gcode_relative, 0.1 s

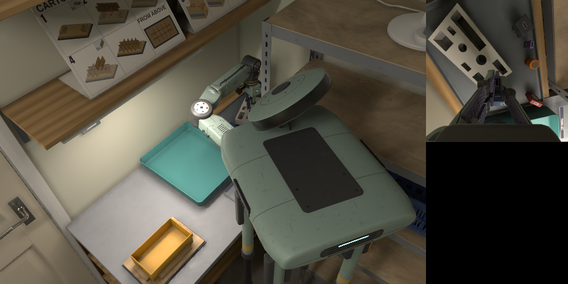R 734 -132 114, -1 0 -100, -98 -21 1, 9. Base. Camera -563 380 1300, 68 -15 -71, -30 -95 -9

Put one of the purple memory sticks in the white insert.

G91 G1 X17.3 Y-9.9 Z-0.4 A-0.2 B0.0 C5.4 S6.6
